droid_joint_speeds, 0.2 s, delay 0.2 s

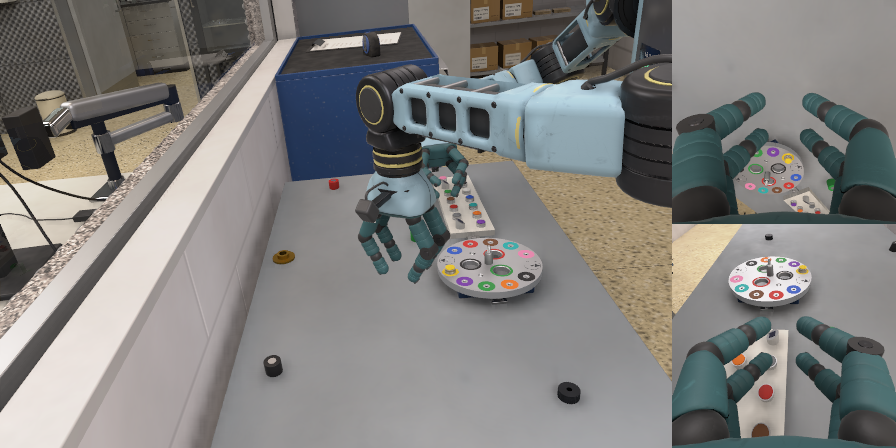R joints 4 56 -17 91 123 -79 -6, 395 -222 79, -4 92 -39, 100 5 0, 20, tips 19 -18 131, 19 18 131, -19 19 131, -19 -19 131. L joints 86 38 -90 92 -94 88 21, 506 153 145, 0 1 -100, 84 -54 0, 30, tips 18 23 131, 19 -23 131, -19 -22 131, -19 23 131. Torso joints 657. Base. Camera 540 767 531, 7 -88 -46, -99 -2 -11

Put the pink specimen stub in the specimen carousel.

[0.03, 0.09, 0.11, -0.71, 0.10, -0.50, -0.44, 0.82, 0.000, 0.000, 0.000, 0.000, 0.000, 0.000, 0.000, 0.000, 0.000, 0.000, 0.000, 0.000, -0.01, 0.00, -0.01, 0.00, -0.01, -0.01, 0.00, 0.73, 0.000, 0.000, 0.000, 0.000, 0.000, 0.000, 0.000, 0.000, 0.000, 0.000, 0.000, 0.000, 0.006, 0.000, 0.000, 0.00]
